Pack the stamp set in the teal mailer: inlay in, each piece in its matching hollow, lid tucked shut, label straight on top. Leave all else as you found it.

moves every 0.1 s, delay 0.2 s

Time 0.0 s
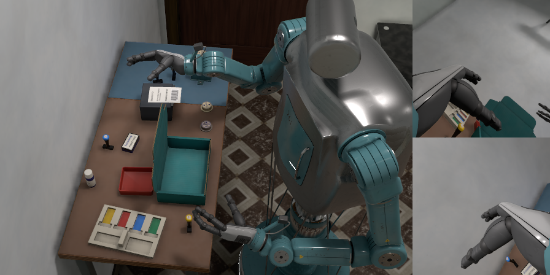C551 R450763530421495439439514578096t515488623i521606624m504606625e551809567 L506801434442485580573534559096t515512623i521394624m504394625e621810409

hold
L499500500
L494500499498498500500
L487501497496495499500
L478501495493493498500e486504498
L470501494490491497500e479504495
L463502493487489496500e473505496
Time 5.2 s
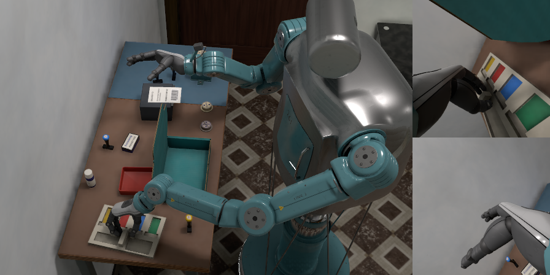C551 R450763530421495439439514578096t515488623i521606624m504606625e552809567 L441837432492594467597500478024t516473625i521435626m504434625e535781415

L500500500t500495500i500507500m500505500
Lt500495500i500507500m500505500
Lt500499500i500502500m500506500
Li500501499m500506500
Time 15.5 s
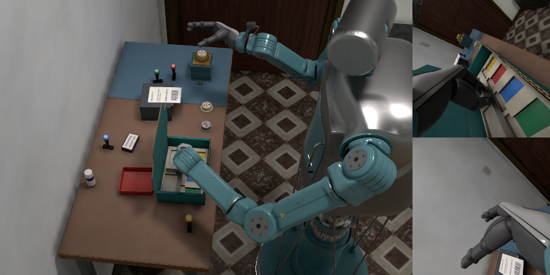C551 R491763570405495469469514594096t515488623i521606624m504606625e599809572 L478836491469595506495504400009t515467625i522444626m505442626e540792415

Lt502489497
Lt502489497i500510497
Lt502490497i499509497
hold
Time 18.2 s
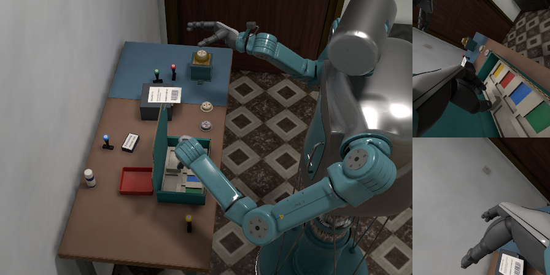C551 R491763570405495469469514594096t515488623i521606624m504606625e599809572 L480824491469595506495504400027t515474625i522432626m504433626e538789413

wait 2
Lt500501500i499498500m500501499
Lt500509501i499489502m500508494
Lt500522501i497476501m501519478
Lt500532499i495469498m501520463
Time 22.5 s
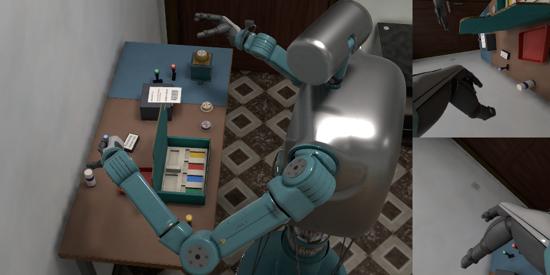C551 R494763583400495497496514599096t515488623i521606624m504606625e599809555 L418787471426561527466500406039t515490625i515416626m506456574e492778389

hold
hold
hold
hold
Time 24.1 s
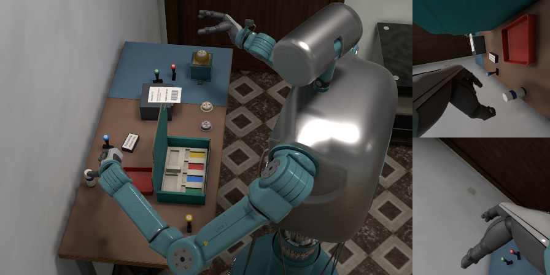C551 R495763585400495501501514599096t515488623i521606624m504606625e598809553 L418815475427561530462500408039t515490625i515416626m506456574e493788390

L492520504
L495509502
hold
L500500500
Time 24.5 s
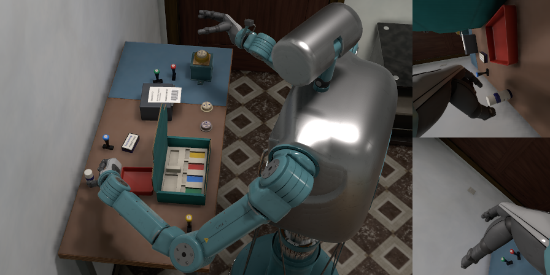C551 R495763586400495501501514599096t515488623i521606624m504606625e598809553 L415824476427561531462500408039t515490625i515416626m506456574e493790395

hold
L500501500t500498500i500502500
L496506502500499500500t500496500i500504500
L491512504
L488515505t500496500i500504500
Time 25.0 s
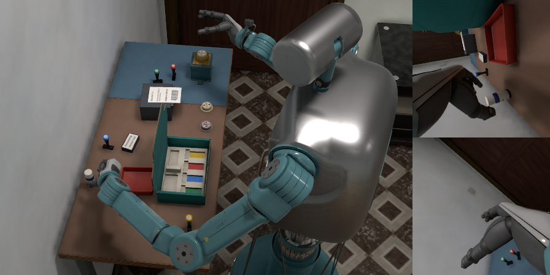C551 R495763585400495501501514599096t515488623i521606624m504606625e598809553 L414825476427561530462500407037t515489625i515418626m506456574e493791396

L489514505t500497500i500505500
L491511504t500497500i500505500
L494509503t500496500i500506500
L497505502t500496500i500506500
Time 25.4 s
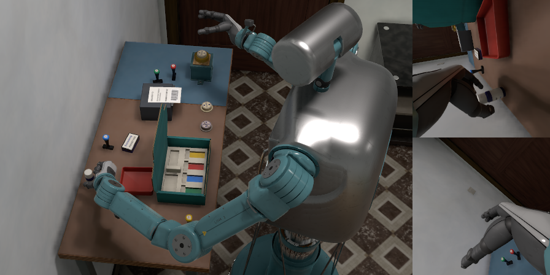C551 R495763586400495501501514599096t515488623i521606624m504606625e598809553 L409831478427561530462500407030t515485625i515423626m506456574e491791402

Lt500495500i500507500
Lt500495500i500507500
Lt500495500i500507500
Lt500495500i500507500
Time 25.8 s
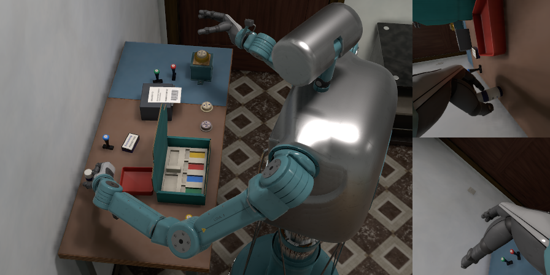C551 R495763585400495501501514599096t515488623i521606624m504606625e598809553 L409833479427561530462500407021t515480625i515431626m506456574e491791404

Lt500495500i500507500
Lt500494500i500507500
Lt500497499i500505499
Lt501492498i502509497m500500498
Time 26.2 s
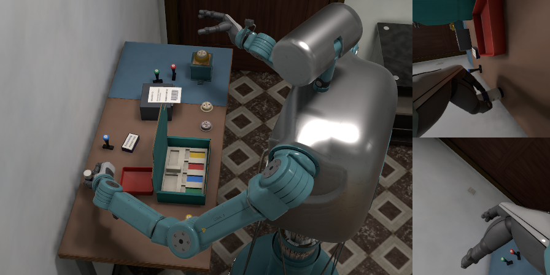C551 R495763586400495501501514599096t515488623i521606624m504606625e598809553 L409833479427561530462500407014t515476625i515437627m506456574e491791404

Lt501487496i502513495m500500497
Lt501485496i502513495m500500497
Lm500500497
Lm500500497
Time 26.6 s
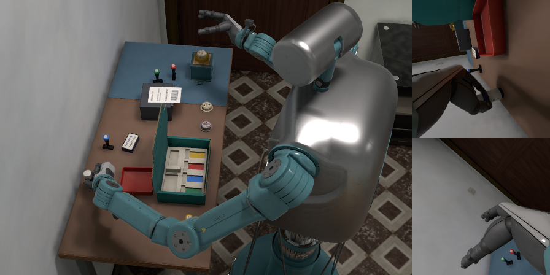C551 R495763586400495501501514599096t515488623i521606624m504606625e598809553 L409833479427561530462500407013t515475624i515439626m506456572e491791404

Lm500500497
L499498500
L500489501500499500500m500500497
L501478502499498499500
L503465506499496498500
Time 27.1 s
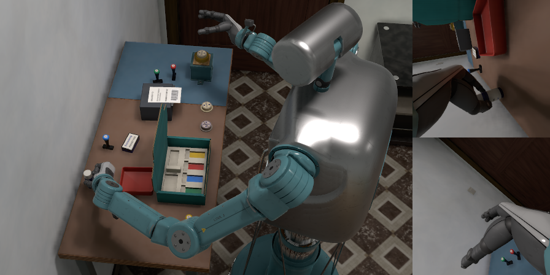C551 R495763586400495501501514599096t515488623i521606624m504606625e598809553 L408831479427561529463500407012t515475624i515439625m506456568e491790403

L506455511499493497500m500500497
L508450515498491496500
L511449518498490494500
L513449519499489493500m500499498
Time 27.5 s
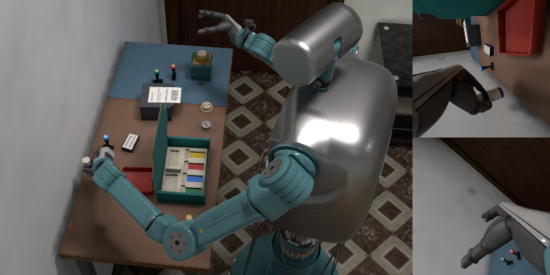C551 R495763585400495501501514599096t515488623i521606624m504606625e598809553 L411813483427565521471499404013t515475624i515439625m506456565e487786401

L515451521499488493500
L517452522499488492500
L519453522500488491500
L522455522501488490500
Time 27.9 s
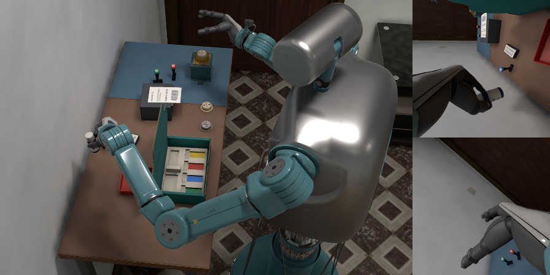C551 R495763585400495501501514599096t515488623i521606624m504606625e598809553 L417792491432573508488500401013t515475624i515439625m506455563e482780408

L526457522501489490500
L530460522502490489500
L534464522504492489500
L539471520505494488500
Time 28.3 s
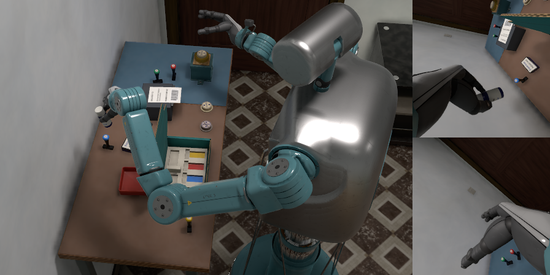C551 R495763586400495501501514599096t515488623i521606624m504606625e598809553 L428774500443582499505502400013t515475624i515439625m507455563e478771421

L544477518506496488500e498488515
L547485515507497487500e496489503
L549494512508498487500e500499501
L549504509510497486500e504510498
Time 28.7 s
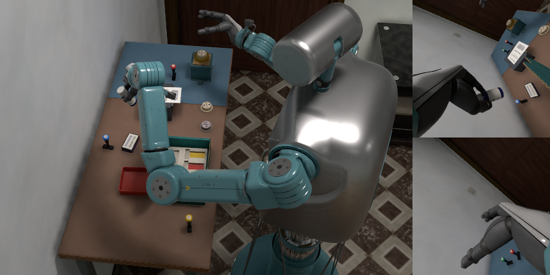C551 R495763586400495501501514599096t515488623i521606624m504606625e598809553 L447764508458591503513509401013t515475624i515439625m507455563e477766428

L549513507511496486500e506518493
L545524503512494486500
L540532499513490486500
L530539496513485488500
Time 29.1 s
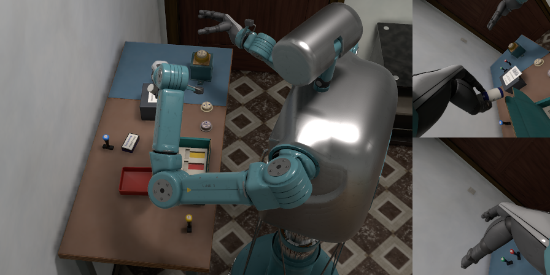C551 R495763586400495501501514599096t515488623i521606624m504606625e598809553 L469769512475596516522522405013t515475624i515439625m507455563e480774426

L521543494513482490500
L512544492513479491500
L506544491512478493500
L500544490511477495500
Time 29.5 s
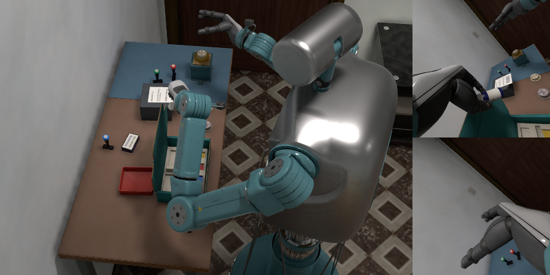C551 R495763585400495501501514599096t515488623i521606624m504606625e598809553 L479787510484594531549534420013t515475624i515439625m507455563e494794418

L497544490510476496500
L494544490510475498500
L493545490510475499500
L492546490509476500500e545517493
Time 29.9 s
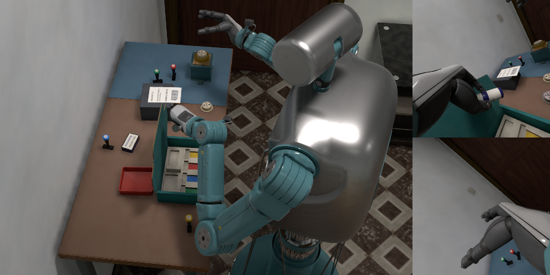C551 R495763585400495501501514599096t515488623i521606624m504606625e598809553 L478806506478589539575541449013t515475624i515439625m507455563e513808411

L491544491507479501500
L493535494505485501500
L496524496503491501500
L498512498501496501500
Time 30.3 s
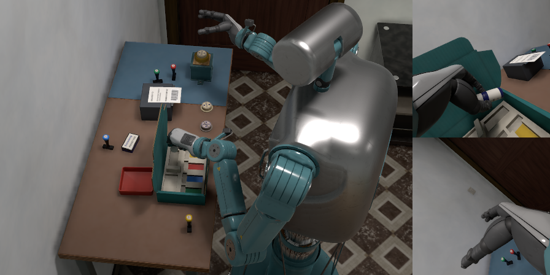C551 R495763585400495501501514599096t515488623i521606624m504606625e598809553 L474824503466585540586545478013t515475624i515439625m507455563e530814409

hold
L499500500
hold
L499501500
L499506500502499500500
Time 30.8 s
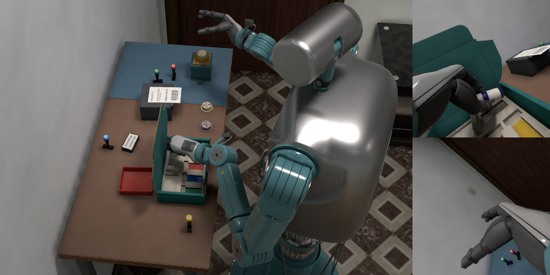C551 R495763586400495501501514599096t515488623i521606624m504606625e598809553 L474827502464584540587546481013t515475624i515439625m507455563e532814409

L498512500503499499500
L498513500502499499500
L499513499
L500510500501500500500
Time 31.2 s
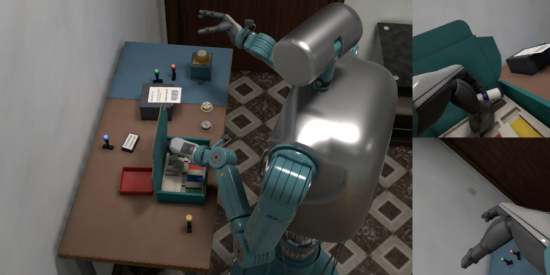C551 R495763585400495501501514599096t515488623i521606624m504606625e598809553 L473831502464583542587546483013t515475624i515439625m507455563e533814409

L500507500
hold
hold
hold
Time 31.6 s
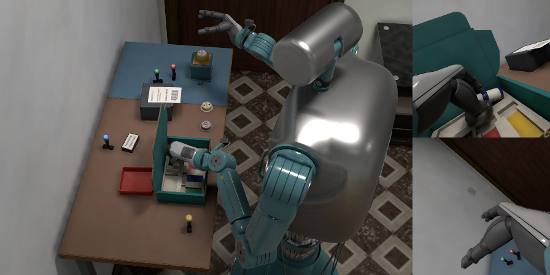C551 R495763585400495501501514599096t515488623i521606624m504606625e598809553 L473834502464583542587546484013t515475624i515439625m507455563e534815408

Lt501493499i501507498
Lt500499500i500501500
Lt500501500i500499500
Lt500501500i500498500
Lt500502500i500498500
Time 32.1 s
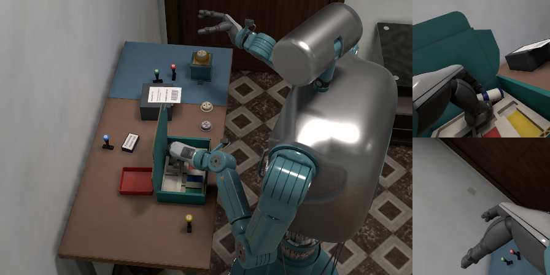C551 R495763586400495501501514599096t515488623i521606624m504606625e598809553 L473834502464583542587546484015t515476625i515437626m507455563e534814408

Lt500502500i500498500
Lt500504500i500493500m500502503
Lt501502500m500501504
Lt501499500m500501508
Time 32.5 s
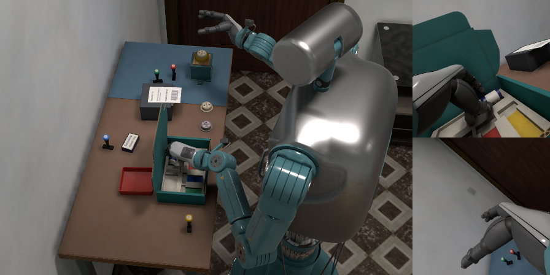C551 R495763586400495501501514599096t515488623i521606624m504606625e598809553 L473834502464583542587546484019t515479625i515434626m507455563e534814408

Lt500498500m500501507
Lt500498500m500500506
Li500499500m500500502
L500496500m500500502
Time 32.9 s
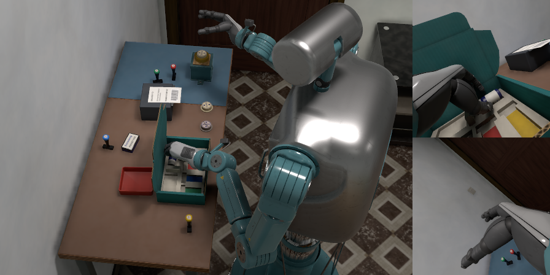C551 R495763586400495501501514599096t515488623i521606624m504606625e598809553 L473834502464583542587546484020t515478625i515430626m507457572e534814408

L501489499m500500502e495499499
L502482498
L504478497
L505478497
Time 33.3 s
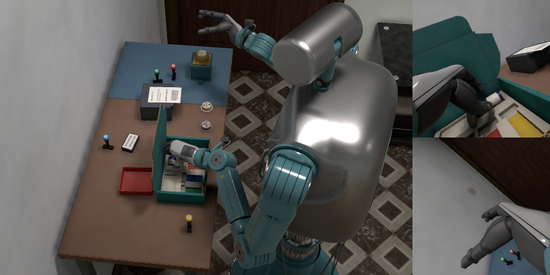C551 R495763586400495501501514599096t515488623i521606624m504606625e598809553 L473830502464583542587546484020t515477625i515429626m507457574e533814408

L504481497
L503488498
hold
L500499500
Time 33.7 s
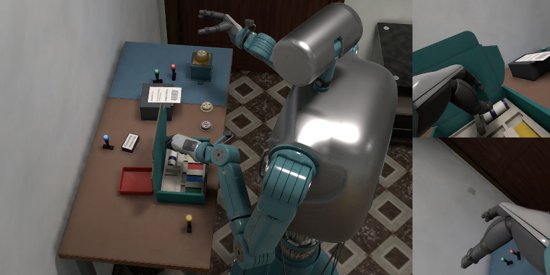C551 R495763586400495501501514599096t515488623i521606624m504606625e598809553 L475822501464583542587546484020t515477625i515429626m507457574e533814408

hold
hold
L503493496501504498500t500505500i500495500
L506487492503509495500t500508500i500492500
L507486486505514492500
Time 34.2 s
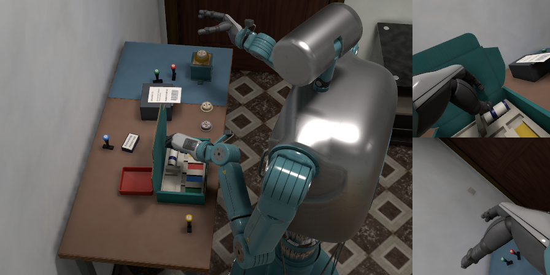C551 R495763586400495501501514599096t515488623i521606624m504606625e598809553 L476820500466583544587545482021t515478625i515428626m507457574e532814407

L507488482506519490500e471484455
L507490479505521489500t500502500e464476448
L507492477504522488500
L509495473503522486500
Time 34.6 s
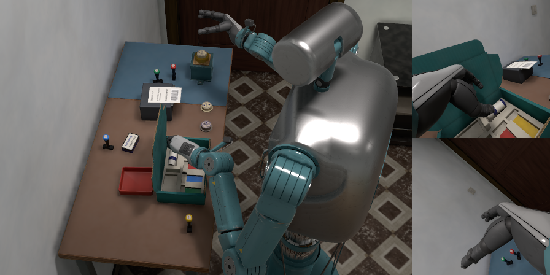C551 R495763585400495501501514599096t515488623i521606624m504606625e598809553 L480815494490583555586536463031t515485625i515421626m507457574e522808390

L510497469502521486500
L511499463500520486500
L512502458498519487500
L511505454497517488500
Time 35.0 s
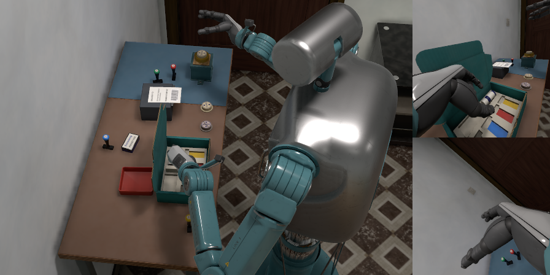C551 R495763585400495501501514599096t515488623i521606624m504606625e598809553 L486814481523580556576521438032t515486625i515421626m507457574e509789368

L508507452497514489500
L502507455497511491500
L496507459498510492500e508478484
L490507461500511491500
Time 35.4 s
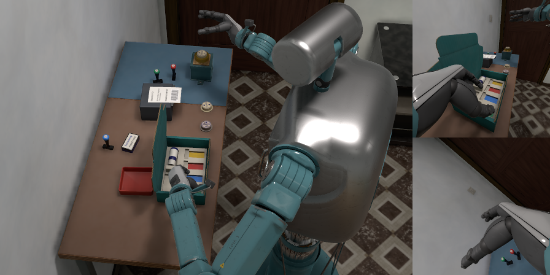C551 R495763585400495501501514599096t515488623i521606624m504606625e598809553 L491816461546577545563507423032t515486625i515421626m507457574e506765354

L481507459502514488500
L473508461504515487500
L472513468506515486500
L480517478506513487500
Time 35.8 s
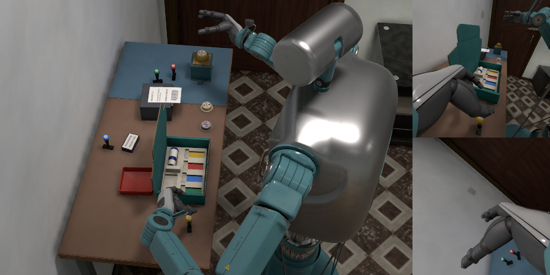C551 R495763585400495501501514599096t515488623i521606624m504606625e598809553 L484819443565567536549500413032t515486625i515421626m507457574e507766353

L494519491503508492500
L502516499501504497500
L503508501
hold
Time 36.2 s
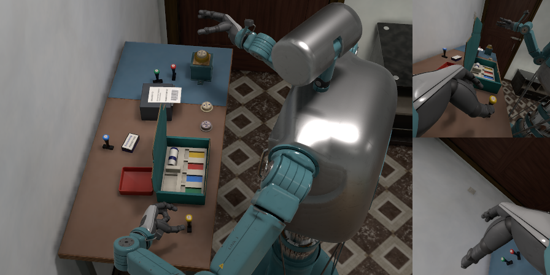C551 R495763586400495501501514599096t515488623i521606624m504606625e598809553 L480825437577556531537501407032t515486625i515421626m507457574e504776360

L500500500499500500500
L500500500
hold
L502503501t500494500i500505500
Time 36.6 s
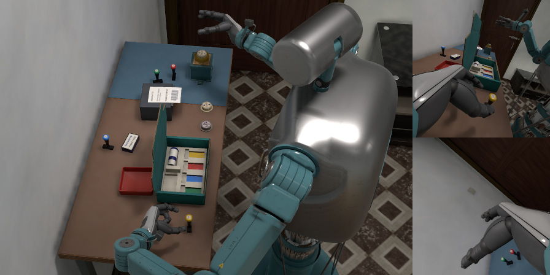C551 R495763586400495501501514599096t515488623i521606624m504606625e598809553 L480826437577556531537500407032t515486625i515421626m507457574e504776361

L506508503
L510513504i500506500
L512515505t500495500i500506500
L512514505t500496500i500506500
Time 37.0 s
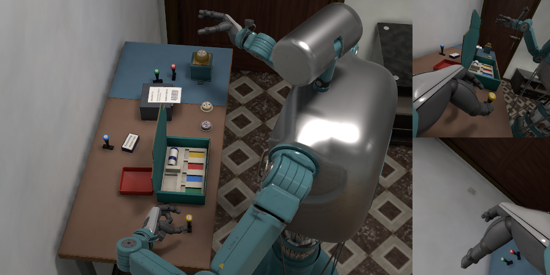C551 R495763586400495501501514599096t515488623i521606624m504606625e598809553 L482829438577556531537500407024t515480625i515426626m507457574e505777361

L509510504t500496500i500506500
L506507502t500495500i500506500
Lt500495500i500507500
Lt500495500i500507500
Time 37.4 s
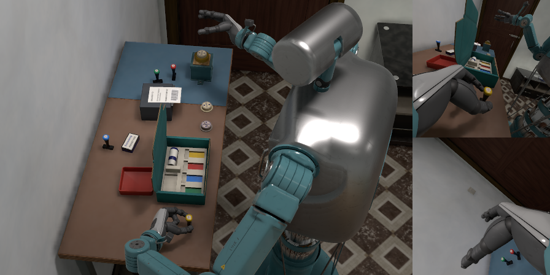C551 R495763586400495501501514599096t515488623i521606624m504606625e598809553 L486833440577556531537500407016t515476625i515433626m507457574e507780361

Lt499495500i500507500
Lt500495500i501507500
Lt500495500i501507500
Lt500494499i501507499
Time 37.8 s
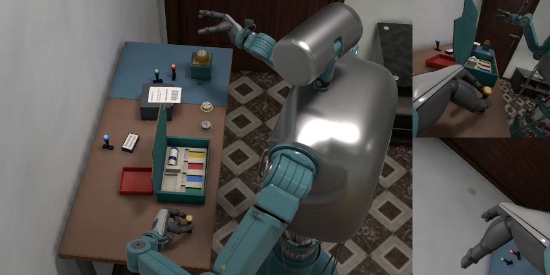C551 R495763586400495501501514599096t515488623i521606624m504606625e598809553 L486834440577556531537500407006t515470625i516441626m507457574e507780361

Li501506498
Lt501490497i502510496m500500497
Lt501486495i502514494
Lm500500497
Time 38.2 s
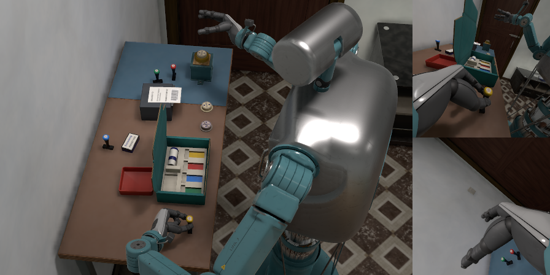C551 R495763586400495501501514599096t515488623i521606624m504606625e598809553 L486834440577556531537500407003t515468625i516444626m507457574e507780361

Lm500500497
Lm500500497
Lt502487496m500500497
hold
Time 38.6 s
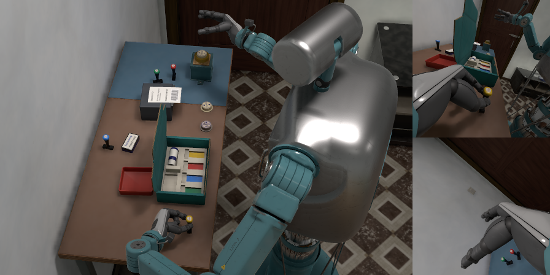C551 R495763586400495501501514599096t515488623i521606624m504606625e598809553 L486834440577556531537500407002t515468624i516445626m507457570e507780361

L500496500m500500497
L501487501
L502475505501501503500m500500497
L503464511501502507500
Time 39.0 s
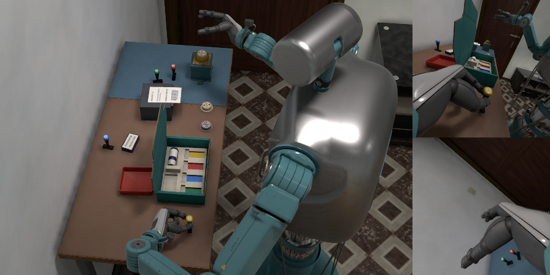C551 R495763586400495501501514599096t515488623i521606624m504606625e598809553 L487831440577556531537500407002t515468624i516445626m507456566e507778360

L505461521502502512500m500499498
L508467534503503518500
L510477543502504522500e489497506
L508486549501503523500e485505516
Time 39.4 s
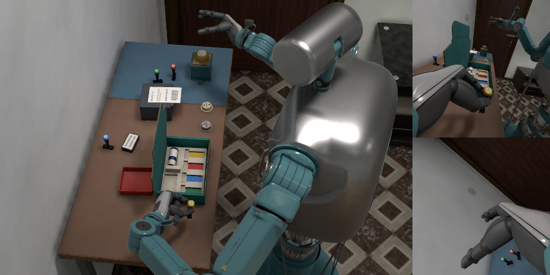C551 R495763585400495501501514599096t515488623i521606624m504606625e598809553 L488817449567568529533508406003t515468624i516445626m507456564e506772357

L506494551501502523500e483512524
L504499552500502523500
L504504552499501523500
L504507552500499524500
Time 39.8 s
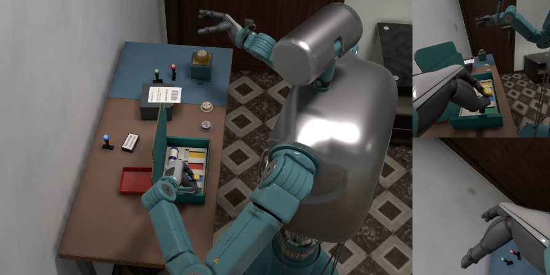C551 R495763585400495501501514599096t515488623i521606624m504606625e598809553 L490814470541587527524518405003t515468624i516445626m507455564e498777367

L504510551501498524500
L505512550501498524500
L506516547501498524500
L506520543502498522500
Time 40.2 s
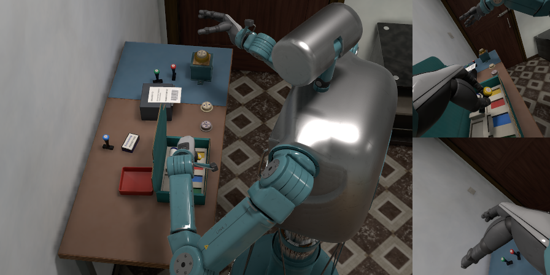C551 R495763585400495501501514599096t515488623i521606624m504606625e598809553 L491818493509596527517525405003t515468624i516445626m507455564e495788385

L505523534502498518500
L503522521501499512500
L501517509500500506500
L500510502
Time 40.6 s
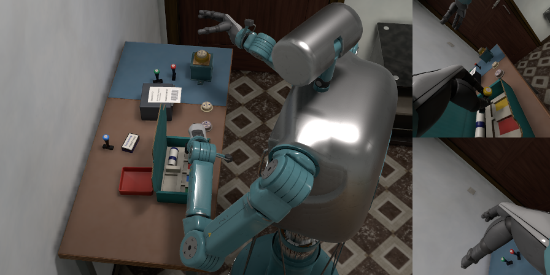C551 R495763586400495501501514599096t515488623i521606624m504606625e598809553 L492826508483594529512532406003t515468624i516445626m507455564e501799399

hold
hold
hold
L498506500500500502500
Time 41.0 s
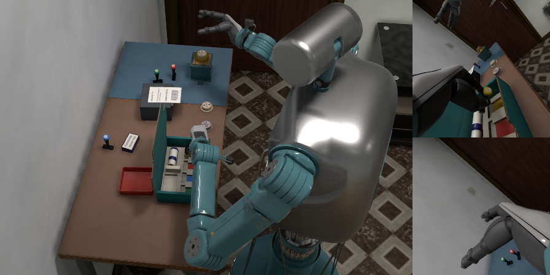C551 R495763586400495501501514599096t515488623i521606624m504606625e598809553 L491828508482594529511532406003t515468624i516445626m507455564e502800400

L497512501499500503500
L498513501499500502500
L499511500
L500509500
